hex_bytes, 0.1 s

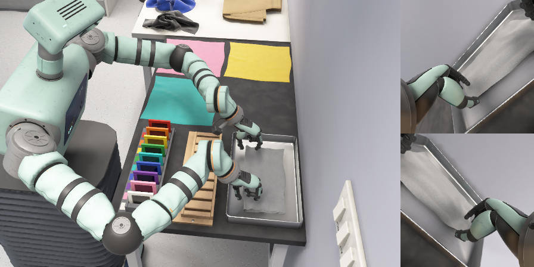R 129 936 711, 4 100 -1, 99 -4 -10, 19, tips 13 17 105, 13 62 105, 6 36 62. L 150 936 904, 4 100 0, -99 4 10, 20, tips 12 -17 105, 13 -62 106, 6 -37 62. Base. Camera 973, 0 70 72, 100 0 0

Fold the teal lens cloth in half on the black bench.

8008037DE800800800C2E8008008008008008008008008008067FE7DE800800800C0B800800800800800800800800800800800800
